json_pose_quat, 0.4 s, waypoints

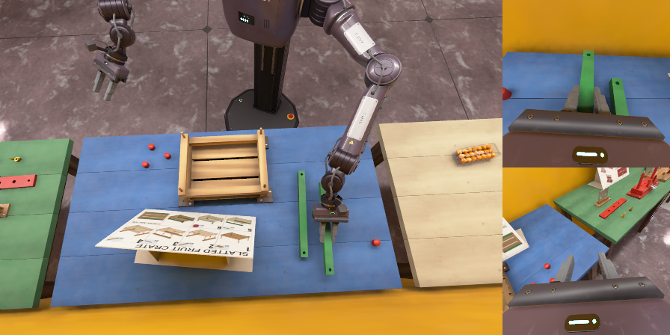R 578 -405 226, 78 -25 -57, -30 -96 1, 46. L 742 498 55, 77 28 -57, 34 -94 0, 25. Base. Camera 910 290 975, -32 -13 -94, -36 93 -1
{"right": {"position": [0.578, -0.405, 0.226], "rotation": [0.072, 0.878, -0.132, 0.455], "gripper": 0.046}, "left": {"position": [0.742, 0.498, 0.055], "rotation": [0.080, -0.874, -0.150, -0.455], "gripper": 0.025}, "base": [0.000, 0.000, 0.000]}

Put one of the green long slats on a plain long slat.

{"left": {"position": [0.695, 0.386, 0.164], "rotation": [-0.030, -0.885, 0.057, -0.460], "gripper": 0.000}}
